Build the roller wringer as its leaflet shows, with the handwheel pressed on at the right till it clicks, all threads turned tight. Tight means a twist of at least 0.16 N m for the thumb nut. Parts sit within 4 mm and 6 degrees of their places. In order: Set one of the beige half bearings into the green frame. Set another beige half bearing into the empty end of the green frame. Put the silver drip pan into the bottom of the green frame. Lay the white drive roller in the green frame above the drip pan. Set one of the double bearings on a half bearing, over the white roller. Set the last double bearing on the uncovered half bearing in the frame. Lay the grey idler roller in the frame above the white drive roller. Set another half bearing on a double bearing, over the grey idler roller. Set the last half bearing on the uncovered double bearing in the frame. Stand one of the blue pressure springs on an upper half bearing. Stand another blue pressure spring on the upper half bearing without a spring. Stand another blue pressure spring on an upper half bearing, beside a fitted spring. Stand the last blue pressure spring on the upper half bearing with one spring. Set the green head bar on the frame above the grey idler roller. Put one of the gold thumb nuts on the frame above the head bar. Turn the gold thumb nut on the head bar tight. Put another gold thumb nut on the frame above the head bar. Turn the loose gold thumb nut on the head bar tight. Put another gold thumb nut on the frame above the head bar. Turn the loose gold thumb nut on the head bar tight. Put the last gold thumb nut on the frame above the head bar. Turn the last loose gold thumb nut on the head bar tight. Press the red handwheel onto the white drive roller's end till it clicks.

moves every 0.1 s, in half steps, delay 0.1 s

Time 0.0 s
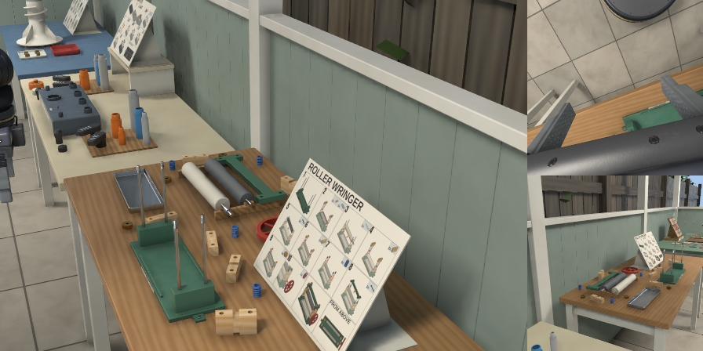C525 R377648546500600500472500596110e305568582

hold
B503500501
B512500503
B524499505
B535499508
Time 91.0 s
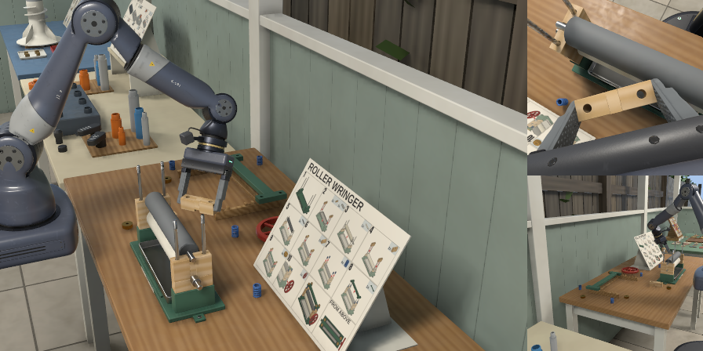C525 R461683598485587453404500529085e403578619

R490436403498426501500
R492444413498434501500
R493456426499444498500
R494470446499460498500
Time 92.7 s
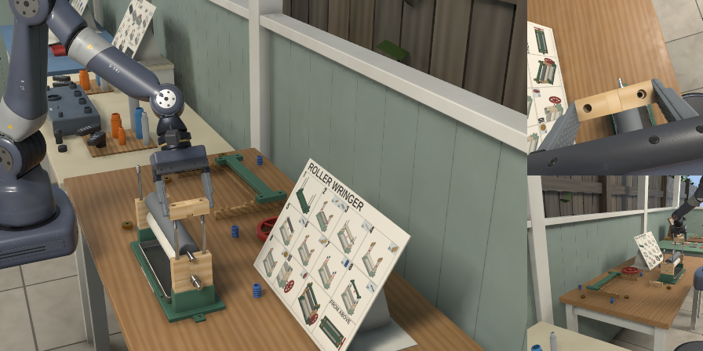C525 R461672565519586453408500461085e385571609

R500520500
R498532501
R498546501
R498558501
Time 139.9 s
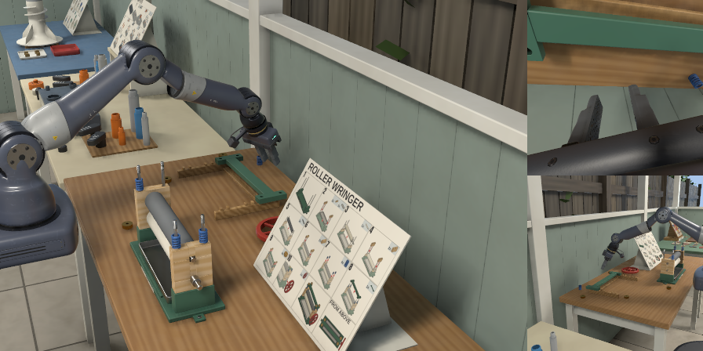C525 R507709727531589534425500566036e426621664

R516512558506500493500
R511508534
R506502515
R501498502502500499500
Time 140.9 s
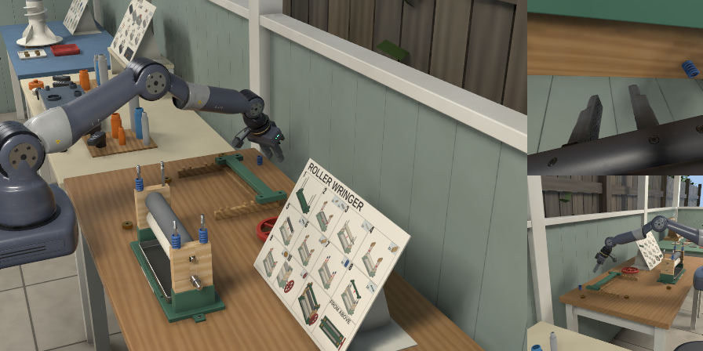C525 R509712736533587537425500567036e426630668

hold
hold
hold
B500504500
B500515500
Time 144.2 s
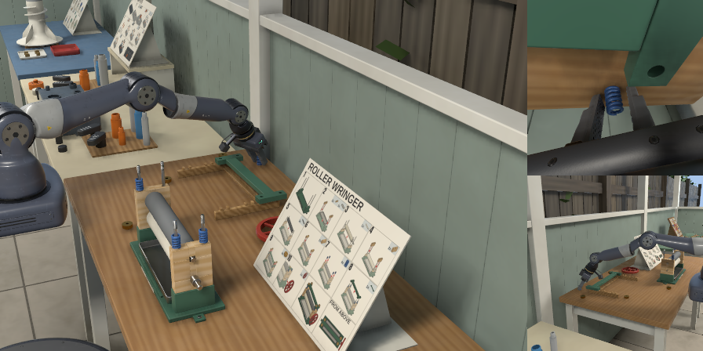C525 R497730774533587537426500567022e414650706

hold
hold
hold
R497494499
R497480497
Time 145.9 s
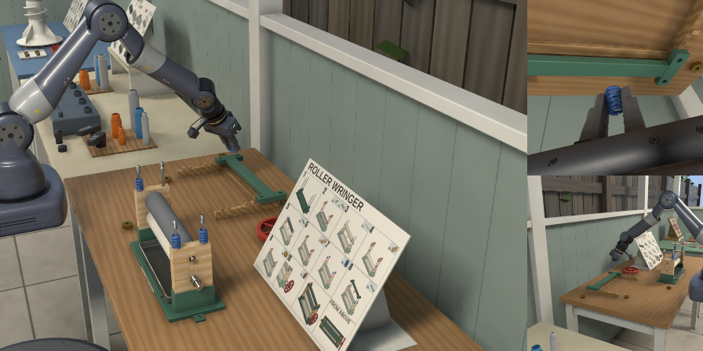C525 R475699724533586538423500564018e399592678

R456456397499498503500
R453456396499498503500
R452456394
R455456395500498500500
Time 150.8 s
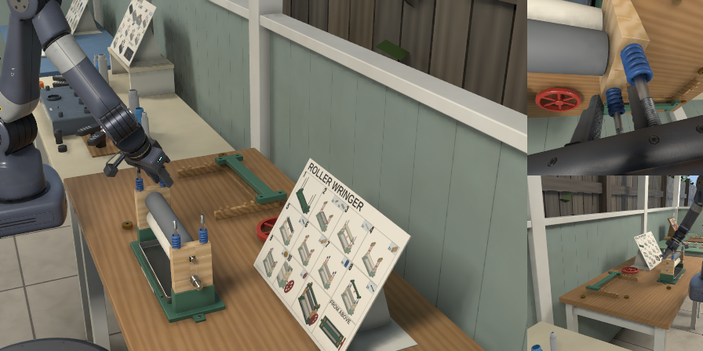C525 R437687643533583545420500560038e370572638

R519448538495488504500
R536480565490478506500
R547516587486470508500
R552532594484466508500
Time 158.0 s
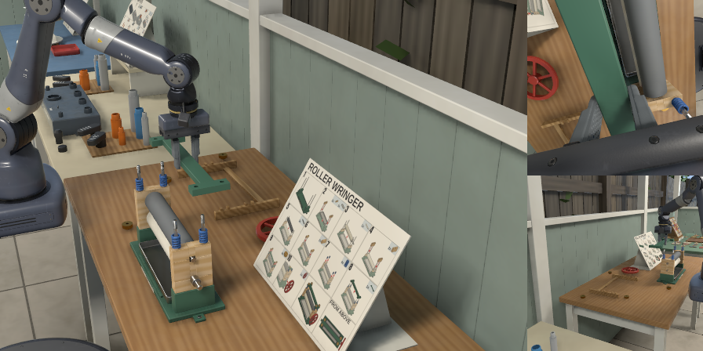C525 R451671620500600501409500460034e379575641

R469496409497502499500
R476496428
R482494449
R489494472
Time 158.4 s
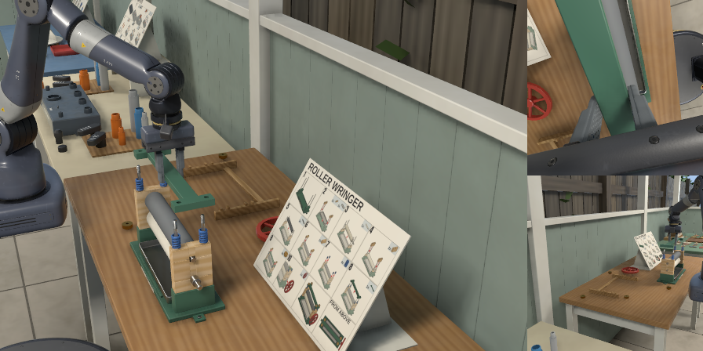C525 R446671604500600500408500460034e377575635

R496496491
hold
hold
hold
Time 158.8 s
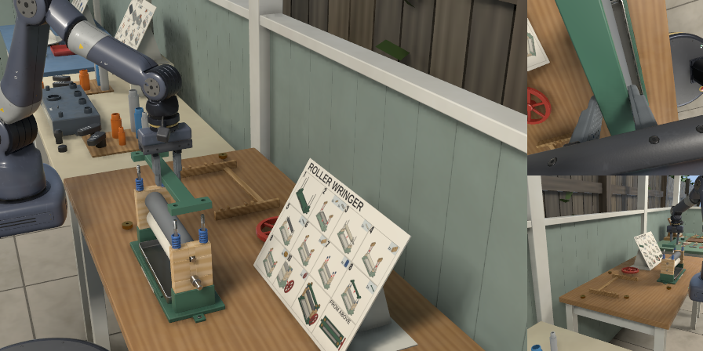C525 R445671603500600500408500460034e377575635

hold
hold
R497496503
hold
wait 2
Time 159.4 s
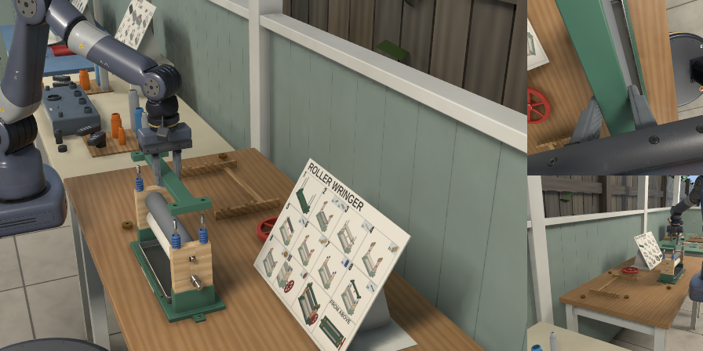C525 R445671603500600500408500460034e377575635

R496506501
R494516502500502500500
R494518502
R496514501
R498512501
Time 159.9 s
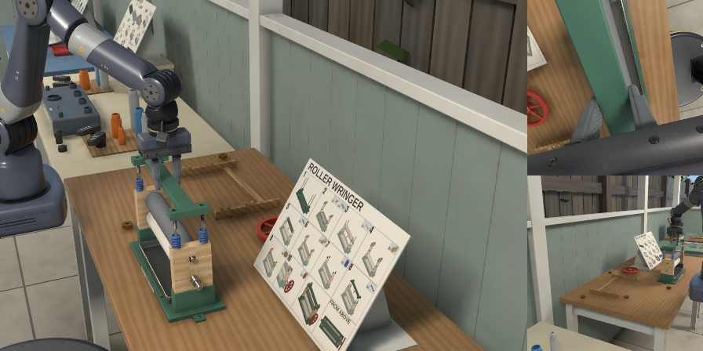C525 R444675603500600500408500461034e378576634

R500512500
R498520501
R498530501
R498528501
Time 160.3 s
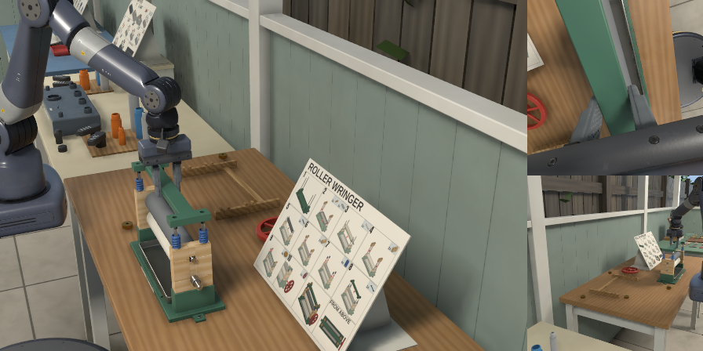C525 R444680603500600500408500461034e381578633

R498518501
R498508501
hold
hold
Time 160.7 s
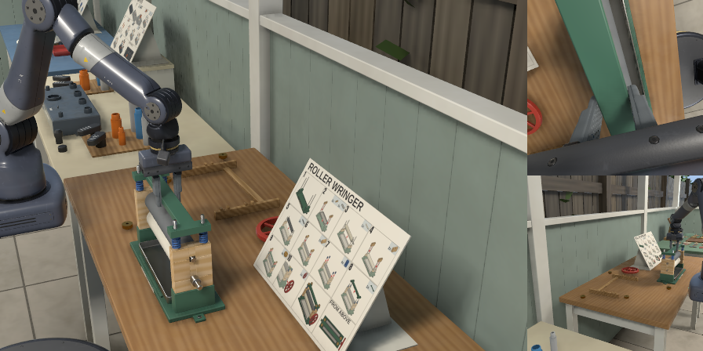C525 R444685603500600500408500461034e382578633

R498498501500500500516
hold
hold
hold
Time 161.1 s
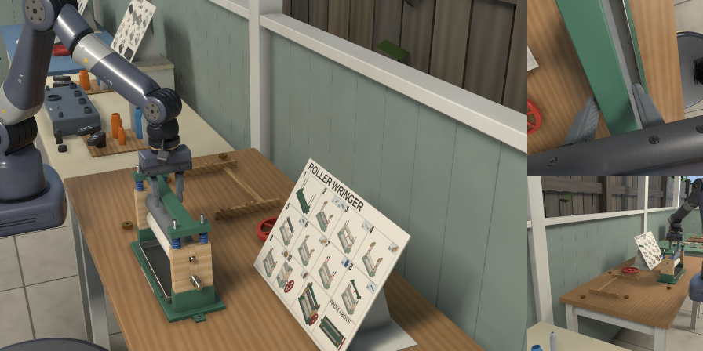C525 R444685603500600500408500461050e382578633

hold
hold
R500484500
R501466502
R509444512499496498500
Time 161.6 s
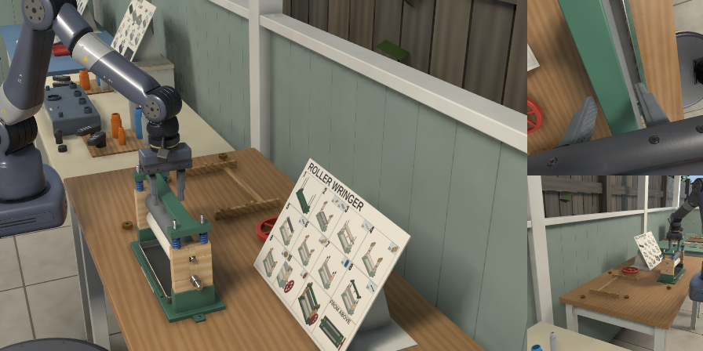C525 R445681603500600500408500461050e381577633

R522434524497492499500
R546442546492486497500
R565458567490480495500
R576474580489478494500
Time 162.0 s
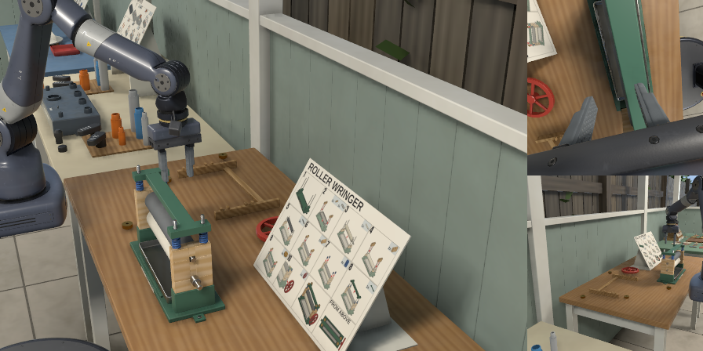C525 R454669613503600495412500452050e380576639

R579488581489478494500
R577496582491478493500
R578500584490476491500
R579510583489476489500
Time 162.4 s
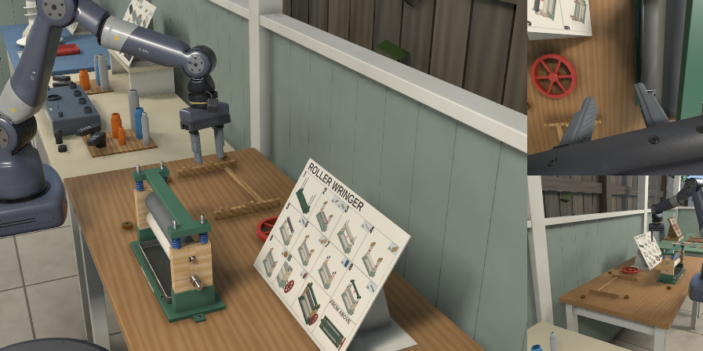C525 R472667631509599488422499437050e388580647

R578522579492476490500
R575532576492476490500
R573540577491476488500
R570548576491476488500
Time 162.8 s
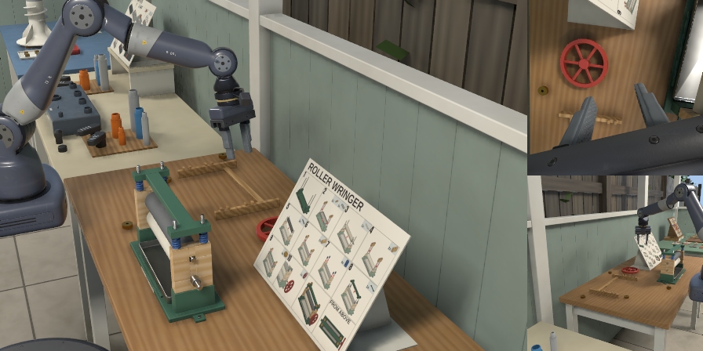C525 R489674648519597483435499424050e399588655

R569556572493476488500
R567562568493476488500
R564566565493476488500
R562566566495478487500
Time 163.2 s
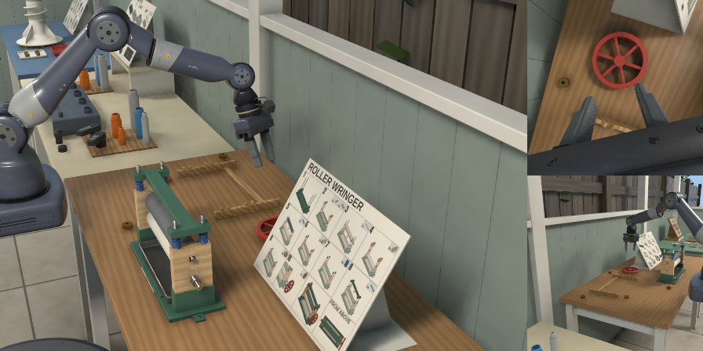C525 R504687664530594482449499414050e410600663

R562568566495476487500
R561568564495476487500
R561568562497478486500
R554560556497480486500
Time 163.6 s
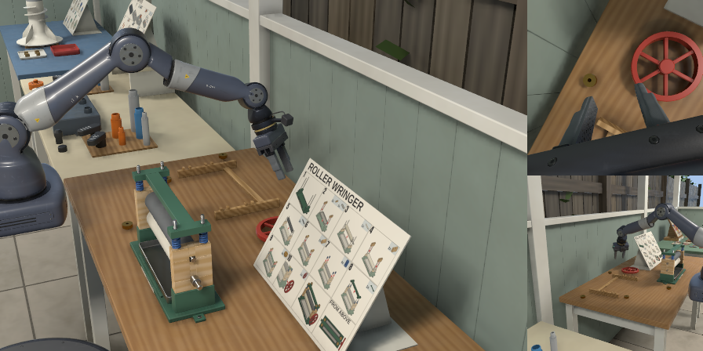C525 R518703679541590484465499406050e419616671

R546550546498482488500
R535536534499486492500
R522522519500492494500
R510510509
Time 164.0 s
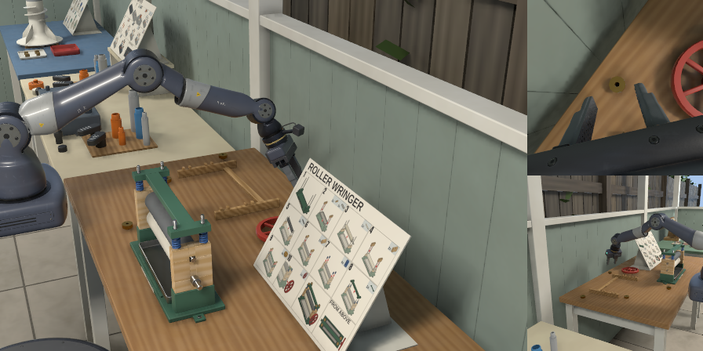C525 R527711687548587487475500403050e423628675

hold
hold
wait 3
R499498496
hold
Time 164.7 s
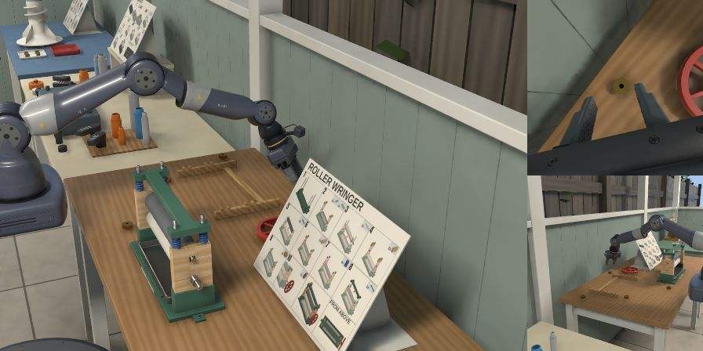C525 R527712688548587487475500403050e424628675

hold
hold
R502510495500500500494
R506524493
R512544491
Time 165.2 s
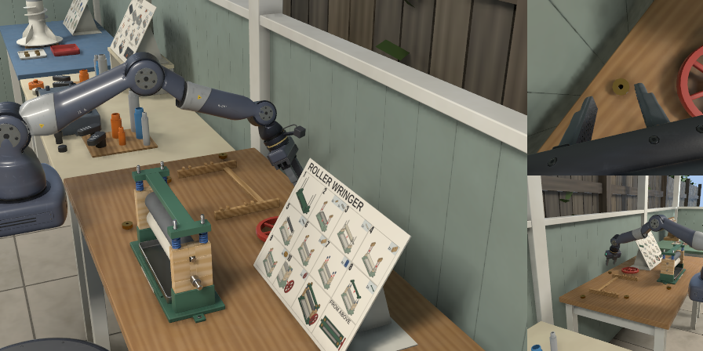C525 R527713687548587487475500403044e424631675

R513556490
R511558489
R508550493
R506538498
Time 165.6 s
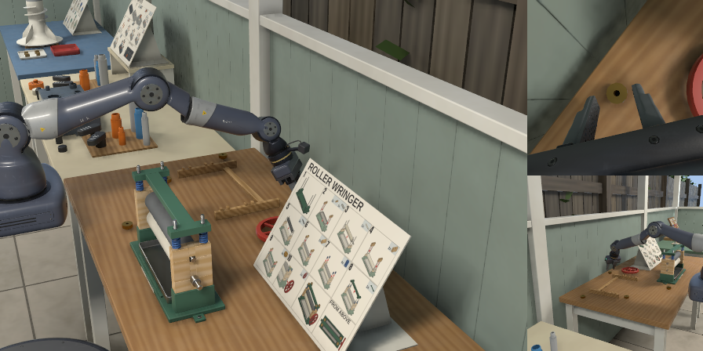C525 R530725685548587487475500403044e427642674

R504526499
R502512499
hold
hold
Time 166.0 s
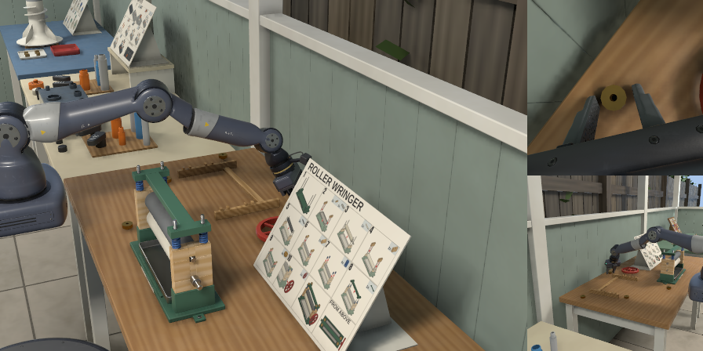C525 R531730685548587487475500403044e428646674

hold
R497498499
hold
R497498499500500500460
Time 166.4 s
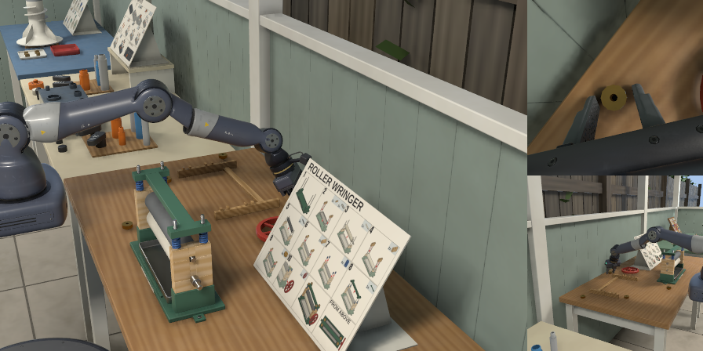C525 R531731685548587487475500403044e428646674

R497498499500500500460
R499498498500500500462
hold
hold
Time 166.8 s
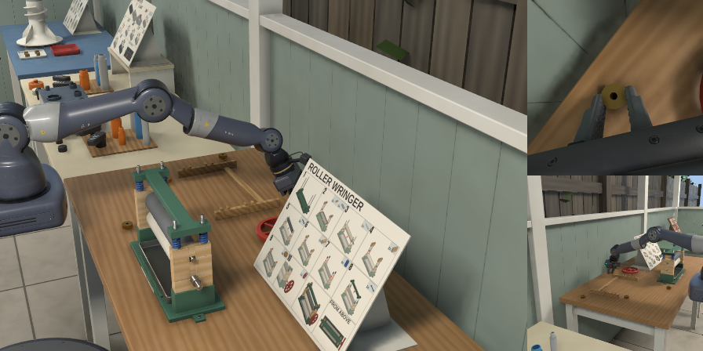C525 R531731685548587487475500403027e428646674

hold
R497490499
R497474499
R491452488500502500500
R479436469500504500500
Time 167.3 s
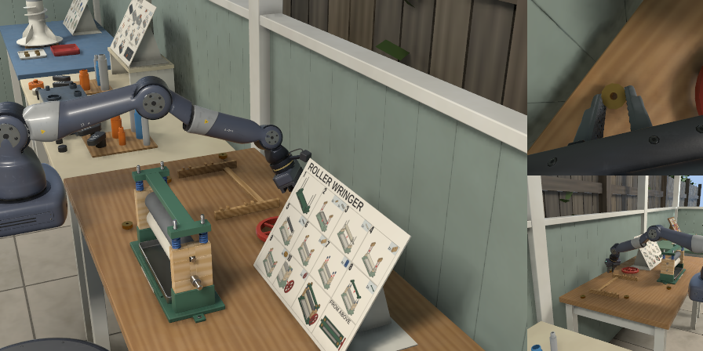C525 R531725684548587487474500403027e427641673

R467432444500508500500
R452438422500512500500
R443448408501514502500
R440452405501514502500
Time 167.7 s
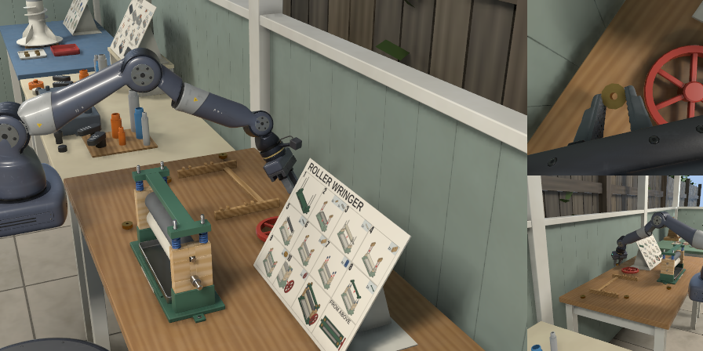C525 R521712668547587484467500406027e422619666

R439450404500514500500
R441452405500514500500
R441452403500514500500
R441452405498514501500
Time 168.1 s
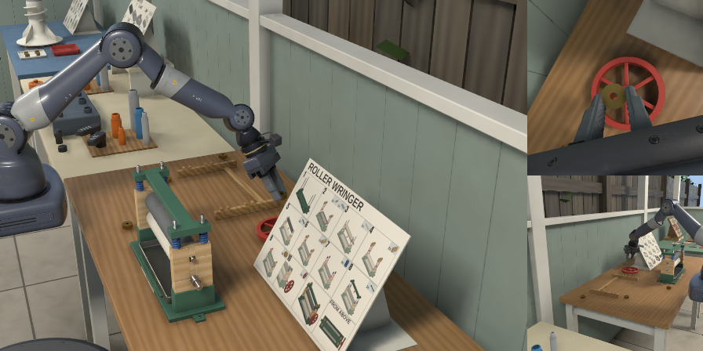C525 R508702647546586479458501409027e413603656

R439450404499514503500
R439450404501514502500
R439450404500514500500
R441452405498514501500
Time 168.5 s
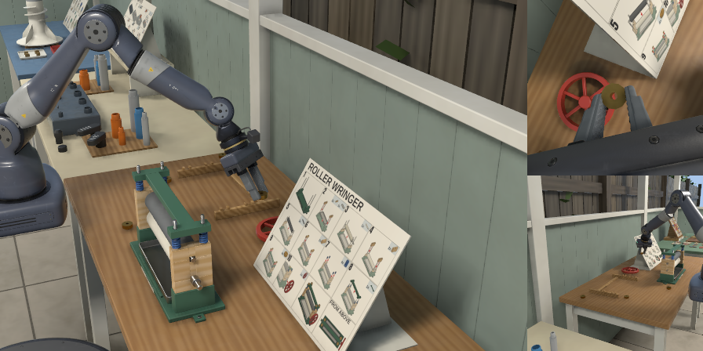C525 R495691626543587474448500414027e403591647

R442452407498516501500
R441452405500516500500
R440452405500514500500
R439450404500514500500
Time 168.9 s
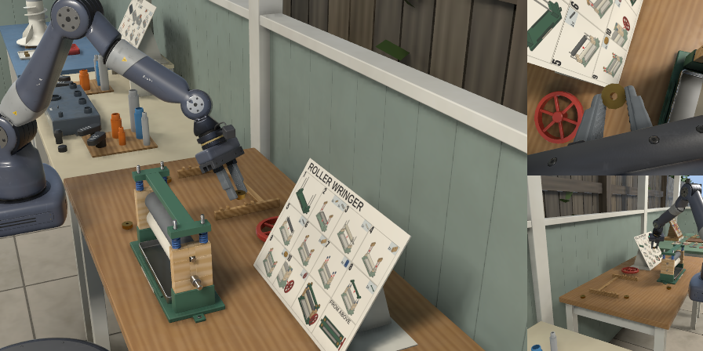C525 R482681605540587470439500421027e392583640

R440452405498514501500
R441452403498514501500
R444454410500514500500
R448460422500512500500
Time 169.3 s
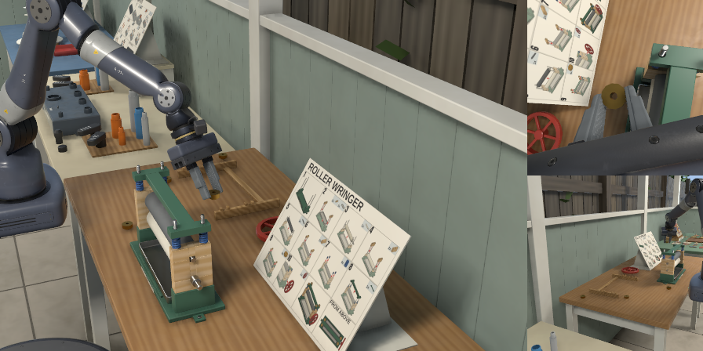C525 R469671585537587466431500428027e381578634

R459468439498510501500
R472476455
R484488476500504500500
R495494491
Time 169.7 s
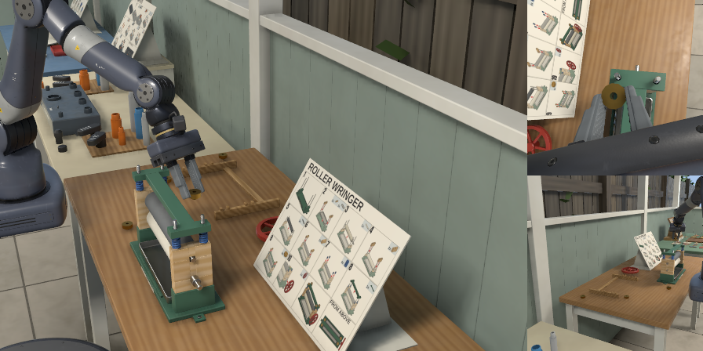C525 R462666575535587464427500431027e377576632

hold
hold
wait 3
R499500503
hold
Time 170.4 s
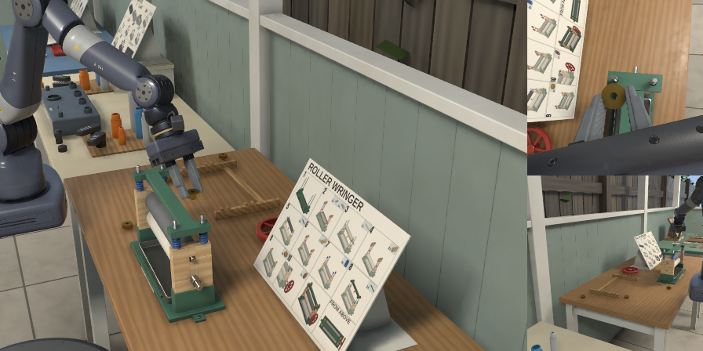C525 R462666575534587464427500431027e377576632

hold
hold
R507504491
R516512481
R521520477
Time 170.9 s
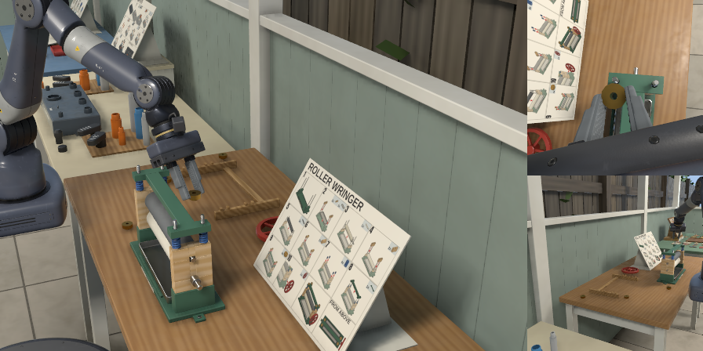C525 R464667573534587464427500432027e379577630

R521522477
R513520484
R504518494500500500500
R497514499
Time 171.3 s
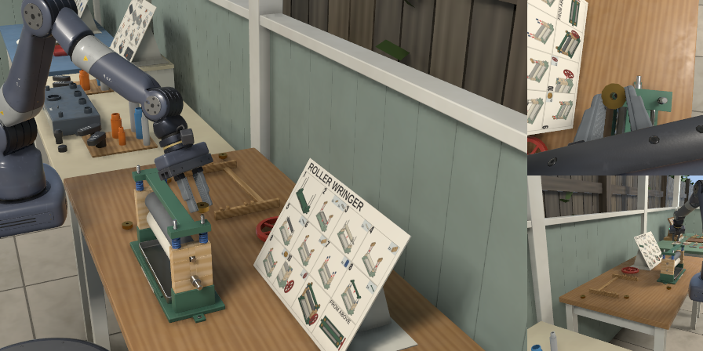C525 R467672569534587464427500431027e384581627

R498514501
R498514501
R498514501
R498510501
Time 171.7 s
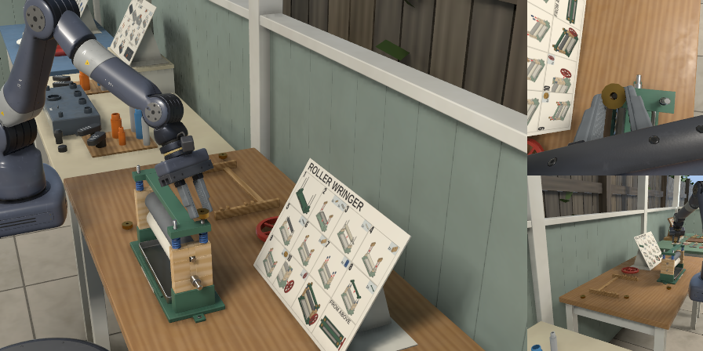C525 R467676569534587464427500431027e385582626

R498508501
R499506503
hold
hold
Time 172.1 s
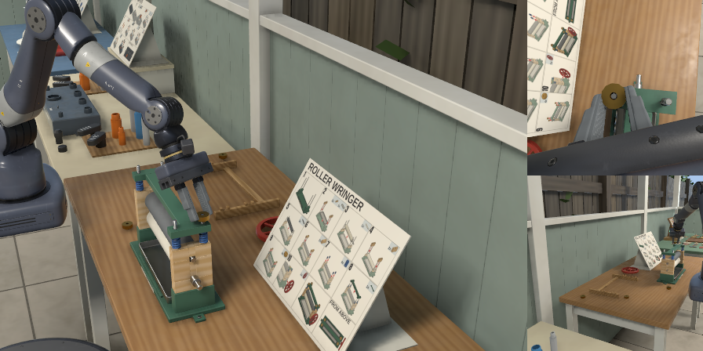C525 R467676569535586464427500431027e385582626

R499504503501500502512
hold
hold
hold
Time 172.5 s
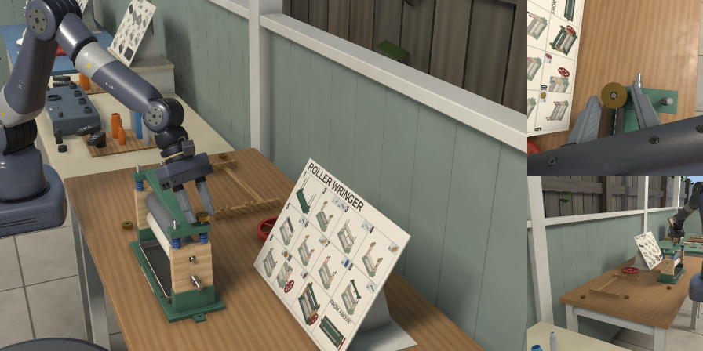C525 R467677569534587464427500431039e386582626

R497498499503500503500
R497498499510500509500
R499502498517500517500
R501502497527500526500
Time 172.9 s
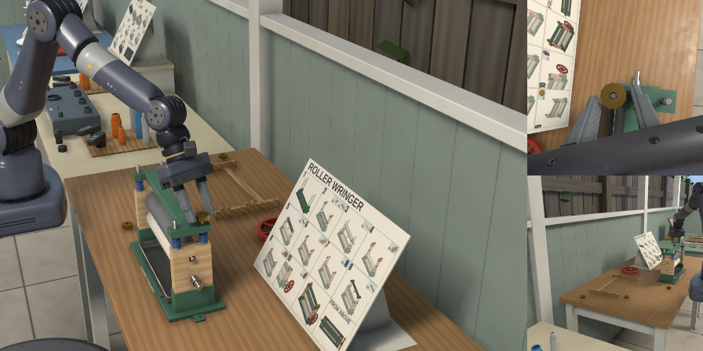C525 R467677569528591470427500431039e387584624

R500502500534500532500
R500500500536500533500
R498500501531500529500
R496498501521500522500
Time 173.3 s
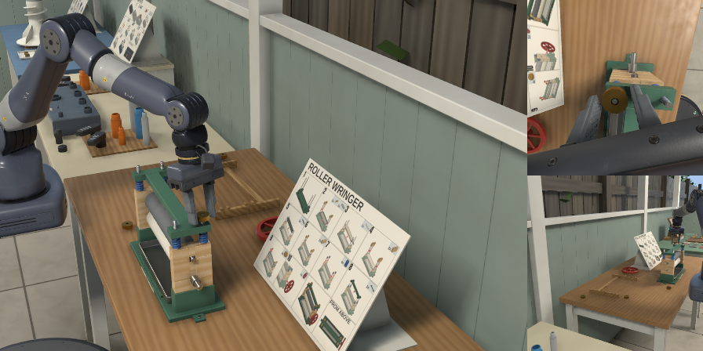C525 R467677569505600495427500431039e397595616

R497498503511500513500
hold
hold
hold
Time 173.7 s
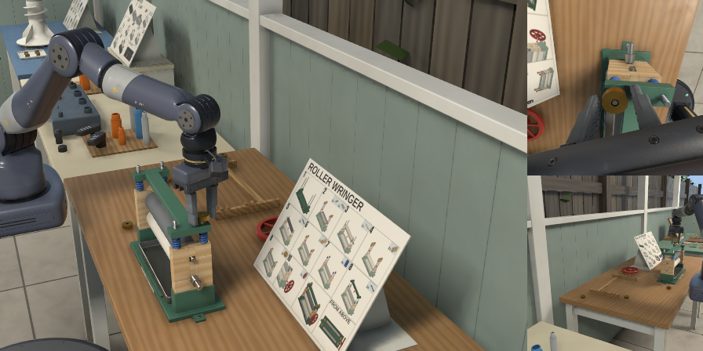C525 R467677569500600500427500431039e399599614

hold
R498498501500500500461
hold
hold
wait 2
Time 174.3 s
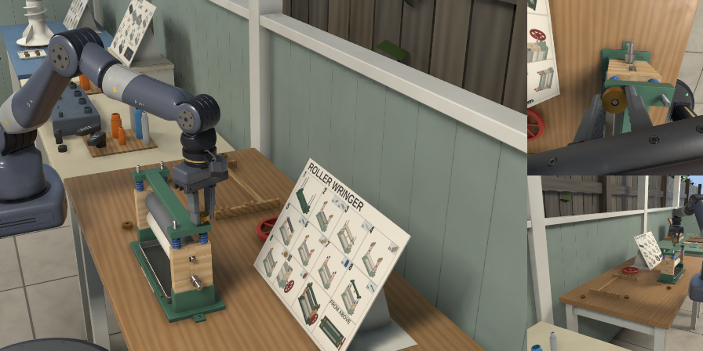C525 R467677569500600500427500431027e399599614

hold
R498500501500508500500
R498500501500546500500
R498500501500588500500
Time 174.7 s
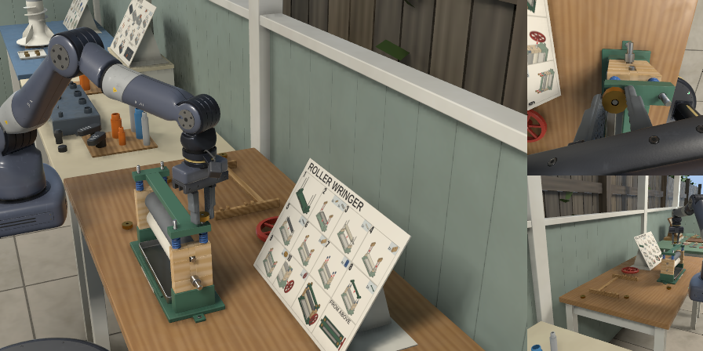C525 R467677569500600500418500443027e399599614

R498500501500606500500
R498500501500608500500
R498500501500608500500
R498500501500610500500
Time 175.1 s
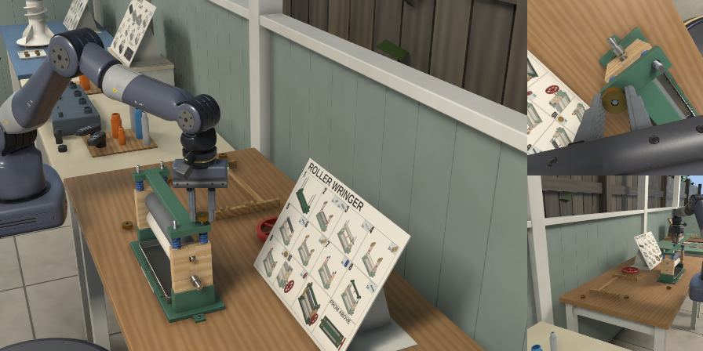C525 R467677569500600500402500522027e399599614

R498500501500610500500
R498500501498610501500
R498500501498610501500
R498500501500610500500
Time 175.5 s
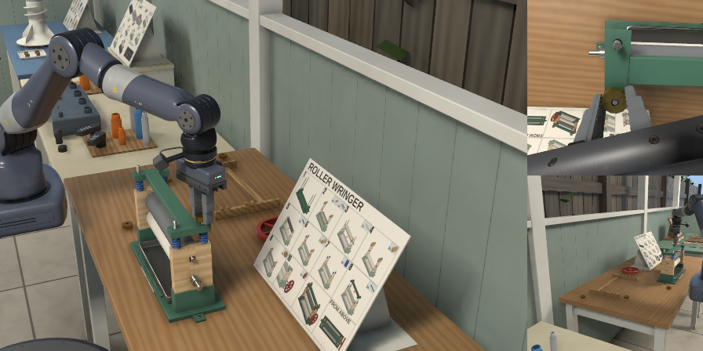C525 R467677569500600500451500587027e399599614

R498500501500608500500
R498500501498608501500
R496500501498610501500
R496500501500612500500
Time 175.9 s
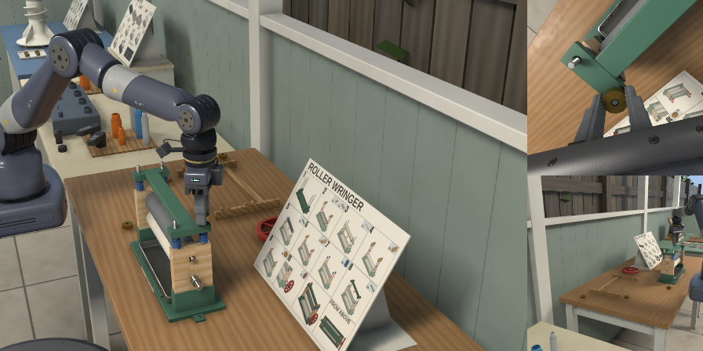C525 R467677569500600500532500595027e399599614

R496500501500610500500
R496500501498610501500
R496500501500610500500
R496500501500608500500
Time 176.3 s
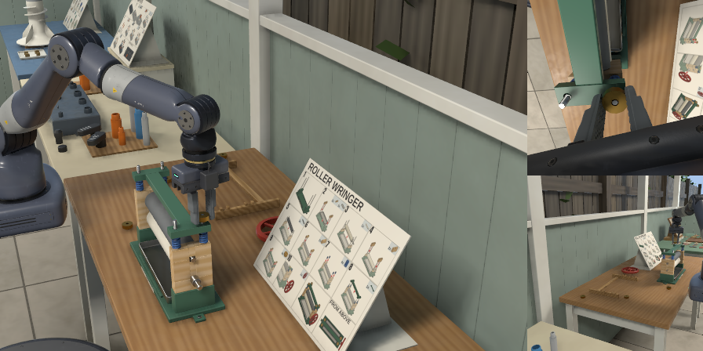C525 R467677569500600500592500540027e399599614

R498500501500610500500
R498500501500610500500
R499500503500610500500
R499500503500610500500
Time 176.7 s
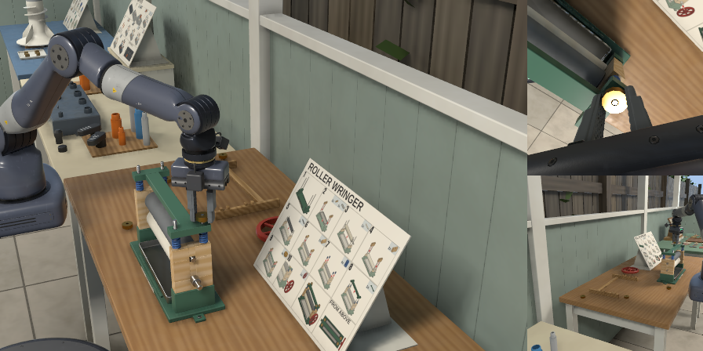C525 R467677569500600500591500459027e399599614

R499500503500610500500
R498502501500612500500
R498502501500610500500
R498502501500608500500
